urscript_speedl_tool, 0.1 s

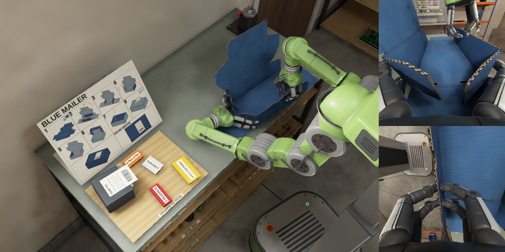R 416 1276 1004, 9 99 -13, -56 16 81, 0, tips 18 -10 142, 18 4 141, -18 5 140, -18 -8 142. L 227 1300 964, 80 17 57, 57 5 -82, 126, tips 19 97 130, 18 -98 132, -18 -80 143, -18 99 131. Base. Camera 1338, 0 83 55, 100 0 0

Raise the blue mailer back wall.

speedl(in_tool([0.000, 0.000, 0.000, 0.00, 0.00, 0.00]), a=5) # right
rq_move(255) # right
set_thumb([0.000, 0.000, 0.000]) # right
set_index([0.000, 0.000, 0.000]) # right
set_middle([0.000, 0.000, 0.000]) # right
set_ring([0.000, 0.000, 0.000]) # right
speedl(in_tool([0.000, 0.000, 0.000, 0.00, 0.00, 0.00]), a=5) # left
rq_move(0) # left
set_thumb([0.000, 0.000, 0.000]) # left
set_index([0.000, 0.000, 0.000]) # left
set_middle([0.000, 0.000, 0.000]) # left
set_ring([0.000, 0.000, 0.000]) # left
set_base([0.000, 0.000, 0.00])
